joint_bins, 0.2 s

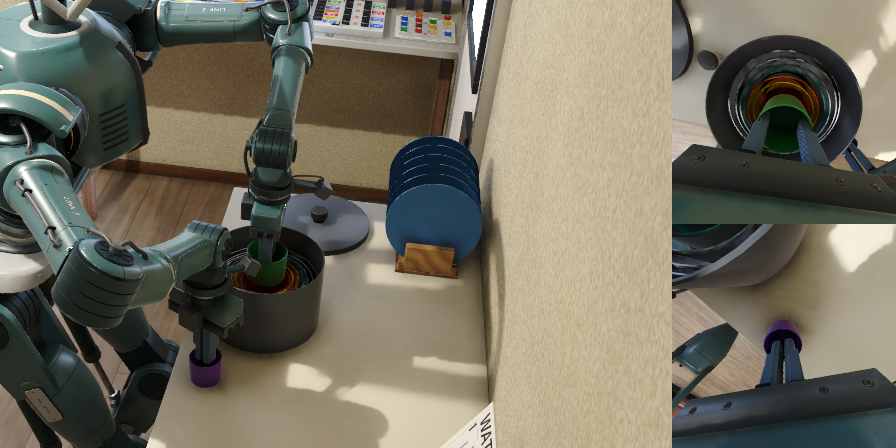R joints 93 58 -122 133 -110 67 -162, 304 -217 56, 0 0 -100, 87 -50 0, 5. L joints 99 5 -108 97 -82 73 -90, 374 -50 132, -1 1 -100, 0 -100 -1, 39. Torso joints 411. Base. Camera 518 -1336 1081, -2 83 -56, 99 8 8

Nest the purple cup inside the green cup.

120 124 126 123 120 123 131 58 122 126 123 126 122 123 129 98 128 128 128 128
